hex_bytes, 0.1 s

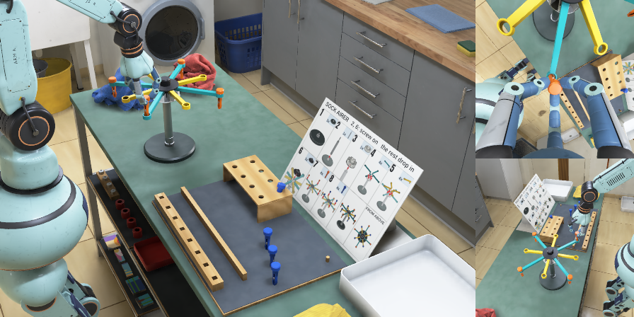R -264 868 1588, 13 98 13, 85 -4 -52, 19, tips 0 -17 146, 15 9 146, -15 9 146. Base. Camera 1158, 0 56 83, 100 0 0

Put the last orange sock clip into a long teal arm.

7EB7FC867800800800F91800800800800800800800800800800800800
